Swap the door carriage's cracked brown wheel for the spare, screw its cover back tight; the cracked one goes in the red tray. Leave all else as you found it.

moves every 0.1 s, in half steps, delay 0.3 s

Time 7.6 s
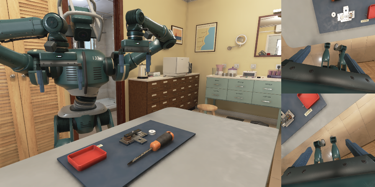C510 R431525396501600500409500459110e357481392 L495512433500600501409500459110e538470492

hold
B501499505
B502496517
B505493534
B507489549
B509487559
B510486565
B511486567
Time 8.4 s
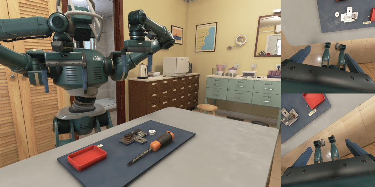C510 R435525395501600500411501454110e362481387 L497512435500600501411500454110e537470497

B510486564
B508488556
B506491544
B504494530
B502497513
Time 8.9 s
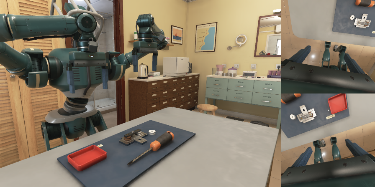C510 R457525395500600500426500433110e386481370 L507512450500600501426500432110e530470518

hold
hold
hold
hold
hold
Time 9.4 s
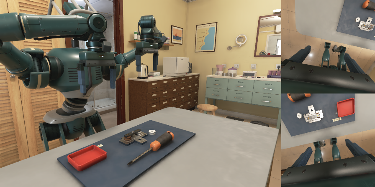C510 R463525396501600500431500427110e396481364 L508512454500600501431500427110e525470526

R512504493500512500460 L502494486495500504460
R529508482500528500460 L505488468489500509460
R552514469500550500460 L511482443481500518460
R570518460500570500460 L515476422476500524460
R586524450500584500460 L517468405468500528462
R595528443500594500463 L518462394463500531500e508514458
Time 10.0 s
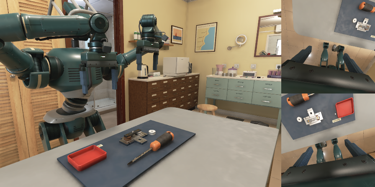C510 R466526394501600500424500435100e398481365 L509511451496600497432495427099e526470525

R600532442499598498500 L520458390462500532500e507516451
R600534442499598498500 L520458390462500532500e506522447
R590534447499590498500 L519462401465500530500
R578534454497578500500 L517466415470500526500
R558532467499558498500 L512474437476500519500
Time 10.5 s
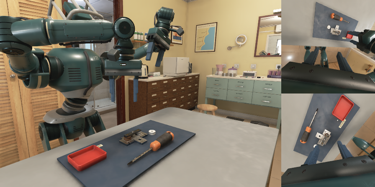C510 R489533380500600501400500509055e415483371 L513502425470590469438457434054e528474514

R540532479499536498500 L506482459484500512500
R519532488499518498500 L502490480492500506500
R508530497
R502524499
R500514500
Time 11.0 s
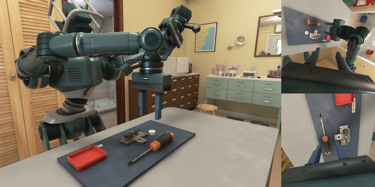C510 R507542369499600501425499566045e434491383 L517494405452572450451430448052e528480501

R499508498 L500500500
hold
R500500500
hold
hold
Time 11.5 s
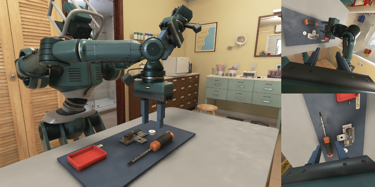C510 R508547368500600500427500568045e435494383 L517493404451571449451429449052e528480501

R504502499
R509506498
R509516498
R509526498
R506546498
R502562499
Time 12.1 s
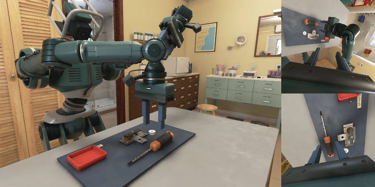C510 R509548368500600500427500568045e436494384 L517493404451571449451429449052e528480501

R502560499
R502550499
R500534500
R500522500
hold
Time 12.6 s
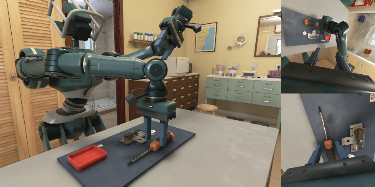C510 R510562368500600500427500568045e438501385 L517493404451571449451429449052e528480501

hold
hold
R500500500500500500460
R500500500500500500460
R500500500500500500460
R500500500500500500464
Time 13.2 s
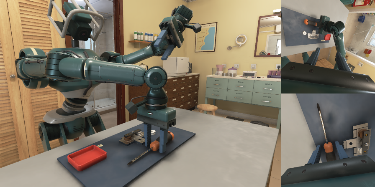C510 R510566368500600500427500568045e438504385 L517493404451571449451429449052e528480501

R500500500
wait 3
R500490500
R500480500
R500466500
R498456501502500499500 L498502497
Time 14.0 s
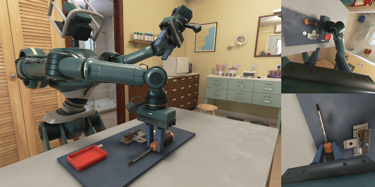C510 R510566368500600500427500568027e438504385 L517493404451571449451429449052e528480501

R491446505508500491500 L489514486
R479438512519500482500e441464444 L478528472
R465426517533500471500e405466424 L467542455
R455416527546500461500 L461552447500498500500
R449412530549500456500 L465546452
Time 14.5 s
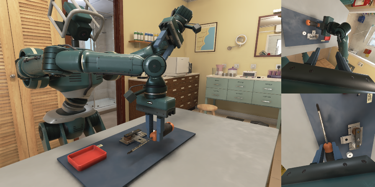C510 R510556368503600502427500568027e435499382 L516495403451571449451429449052e528481500

R451416528548500457500 L473534465
R460434521540500466500 L486518483
R473454514528500478500
R486476508516498488500
hold
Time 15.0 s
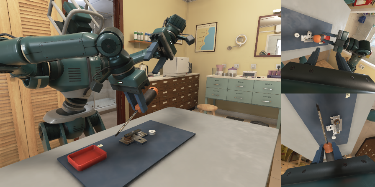C510 R498534375536585538427501568027e405496363 L507506391452571448452429448052e527484492

L500500500
hold
hold
L498504501
L497510500498500501500
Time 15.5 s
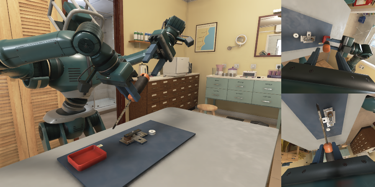C510 R494528377545575549427500568027e397499360 L507507390452571448452429448052e527485492

L496516498497500502500
L493520495
L482532484e498508491
L471544469e494510479
L467546465e492514471
L468544466e492518471
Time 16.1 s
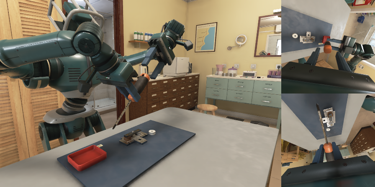C510 R494528377545575549427500568027e397499360 L506509390451569447453428449052e528487492

L473538473498500501500e494518477
L480530478e494512479
L488518484
L493510491
hold
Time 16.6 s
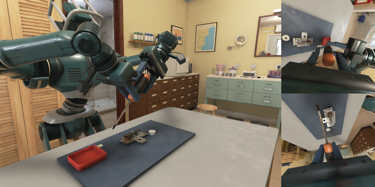C510 R494528377545575549427500568027e397499360 L497522382450569447453428449052e526491485

L500502500
hold
hold
L500500500500500500460
L500500500500500500460
L500500500500500500460
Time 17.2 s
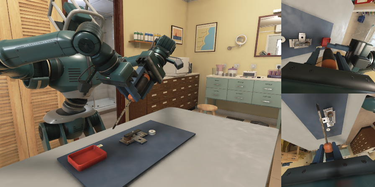C510 R494528377545575549427500568027e397499360 L496525379450569447453427450052e525492483

L500500500500500500460
L500500500500500500466
hold
hold
hold
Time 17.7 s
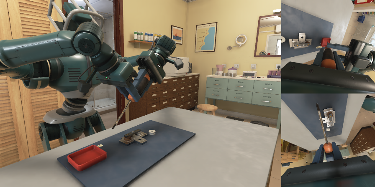C510 R494528377545575549427500568027e397499360 L496525379450569447453427450029e525492483

R500500500500502500519
hold
hold
R500500500
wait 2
R496494495
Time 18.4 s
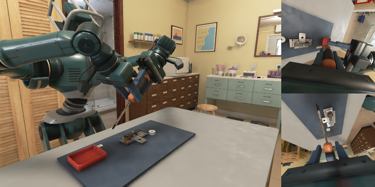C510 R494528377545575548427500569046e397499360 L496525379450569447453428450029e525492483

R489482489
R481466479
R472454471
R464458464497498502500 L498498501502502496500
R459478461491498507500 L498498504504506489500
R449506458482500516500e477476500 L496500508507512479500
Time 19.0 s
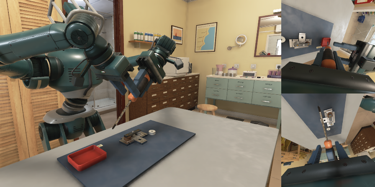C510 R491523374545575548427500569046e395498360 L496525379450569447453427450029e525492483

R437530453473500527500 L494502512511520466500
R428550447465500533500 L491498515515528458500
R426564444462500535500 L491498517521534453500
R427568446460500536500 L492498519525538450500
R430564450462500535500 L492496522527540453500
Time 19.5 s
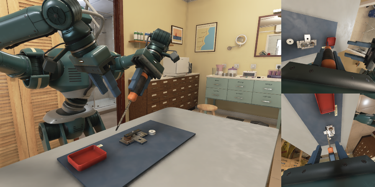C510 R477523362533588535427500568046e389492360 L495525382460581458434442452029e522487480

R444552460468500528500 L493494521526538459500
R461538472478500520500 L494494518526536465500
R478522484487500513500 L494494515523530474500
R491508495 L497496510516520482500
R497502500498500501500 L499498506510510490500
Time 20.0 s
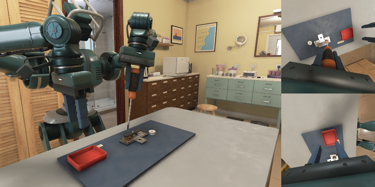C510 R459540349504600504427500568046e384491359 L493524387489599488404486475029e509477469

R500500500 L500500503505504496500
hold
hold
L500510497500502500500
L499518496
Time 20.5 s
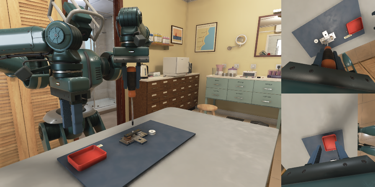C510 R457542348500600500427500568046e383491359 L492523389500600500401500488029e501475463

L501522494500504500500e500504497
L500522497
L500516497
L502510499500502500500
L500506500
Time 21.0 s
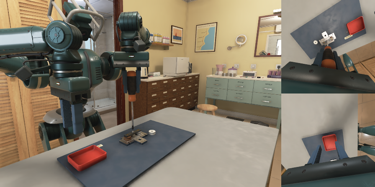C510 R457541348500600500427500568046e383491359 L492526388500600500401500489029e501476462

hold
hold
L502508499500450500500
L502508499498400501500
L504508499498382501500
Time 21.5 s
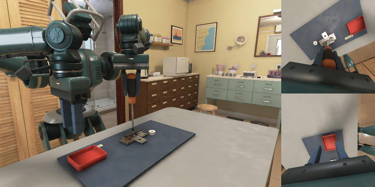C510 R457541348500600500427500568046e383491359 L492528388500600500400500491029e502477462

L504508499498382501500e491486502
L503506500498382501500e490482503
L503506500498380501500
L503506500498380501500
L501506502498382501500
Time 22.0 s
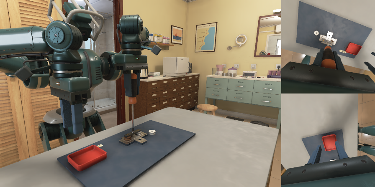C510 R457542348500600500427500568046e383491359 L493529388500600500447500415029e501474462

L501506502498382501500e487480503
L498504501498382501500
L498504501500382500500
L498504501500382500500
L498504501498380501500
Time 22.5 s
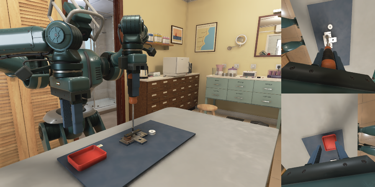C510 R457541348500600500427500568046e383491359 L494529389500600500544500410029e498470463

L498504501498380501500
L497504500498382501500e494492502
L496504498500382500500e498498501
L496504498498382501500e503502500
L496504498498382501500
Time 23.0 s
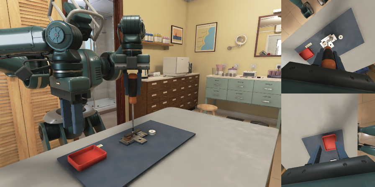C510 R457541348500600500427500568046e383491359 L493529389500600500600500501029e494466464

L496504498498382501500e500500500
L498504497498380501500e507506499
L498504497498380501500
L499504496498382501500e500504497
L499504496498382501500e506508498
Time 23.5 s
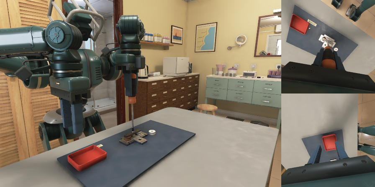C510 R457541348500600500427500568046e383491359 L492529389500600500533500594029e494465464

L500504497498388501500
L500504497498430501500
hold
L499504498500496500500
hold
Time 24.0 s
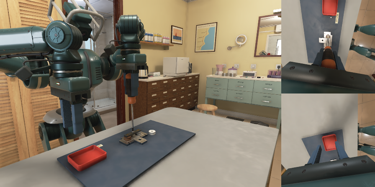C510 R457542348500600500427500568046e383491359 L492529389500600500435500576029e494466463

hold
L500496500
L500488500500510500500
L500488500500550500500
L500494503500592500500
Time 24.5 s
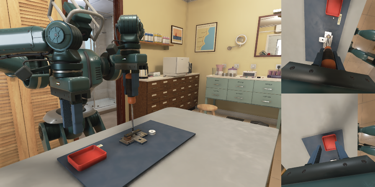C510 R457541348500600500427500568046e383491359 L492529388500600500431500572029e493466463

L501500504502612499500
L502500503502616499500
L501500502502616499500
L501500502500616500500
L502502503500616500500
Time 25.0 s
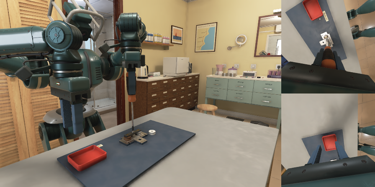C510 R457541348500600500427500568046e383491359 L492527389500600500494500600029e496467464

L504502502500616497500
L504500499500616497500
L503500500502616499500
L502500499502616499500
L503500498502616499500
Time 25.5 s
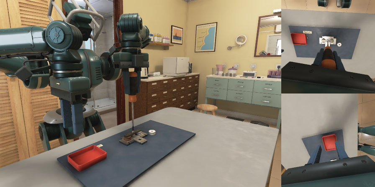C510 R457541348500600500427500568046e383491359 L493527389501600500586500550029e501472464

L503502498500616500500
L502502499500616500500e505508496
L500500497502616499500
L499500496502616499500
L498502497502616499500
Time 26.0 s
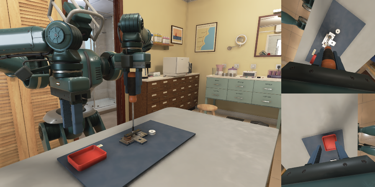C510 R457542348500600500427500568046e383491359 L493527389500600500584500446029e503477463

L499500498502616499500
L499500498502618499500
L498500497500618500500
L496502498500616500500
L497502500502608499500
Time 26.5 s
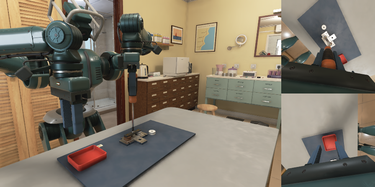C510 R457542348500600500427500568046e383491359 L493527388500600500501500400029e504480462

L500506500502568499500
L500512500500516500500
L501510502500454500500
L503508500500404500500e497490502
L503508500501384502500e496490501
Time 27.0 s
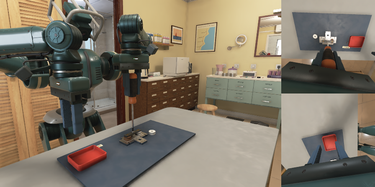C510 R457542348500600500427500568046e383491359 L493528388500600500418500442029e504483461

L503508500501380502500e497490505
L502508503500378500500
L502508503498378501500
L501508502498380501500
L500508503500380500500
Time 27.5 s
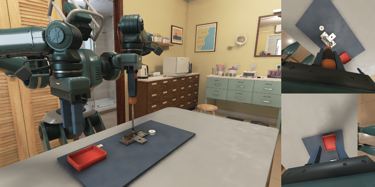C510 R457541348500600500427500568046e383491359 L493528388500600500496500400029e504481462

L500508503500380500500
L500508503498380501500
L498508501498378501500e494482505
L498508501500378500500
L497508500500380500500
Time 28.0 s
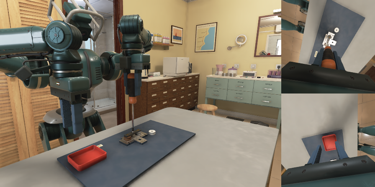C510 R457541348500600500427500568046e383491359 L493528389500600500588500452029e504478463

L497508500498380501500
L497508500498378501500
L498508497500378500500
L498508497500380500500e483482498
L498508497498380501500e482480499
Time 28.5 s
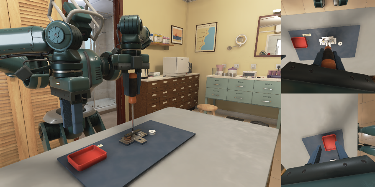C510 R457541348500600500427500568046e383491359 L493528389500600500587500549029e502473464

L498508497498380501500
L499506496498380501500
L499506496498378501500
L499506496498386501500
L500506497500430500500
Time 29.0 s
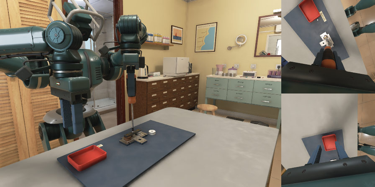C510 R457541348500600500427500568046e383492359 L492528389500600500482500598029e497469464

L500506497500474500500
hold
hold
L500498500
L500490500498506501500
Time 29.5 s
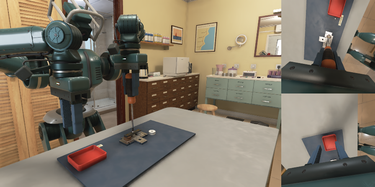C510 R457541348500600500427500568046e383491359 L492528388501600500426500567029e494467463

L501490502500548500500
L500494503502592499500
L500500503502612499500
L502500503502616499500
L502500503502616499500e515512503
L502500503500616500500
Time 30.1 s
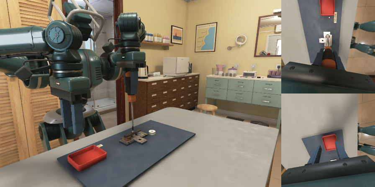C510 R457541348500600500427500568046e383491359 L492527389500600500454500589029e495467463

L501502502500616500500
L503502500502616499500
L503500500502616499500
L503500500502616499500
L504502499500616500500e507510499
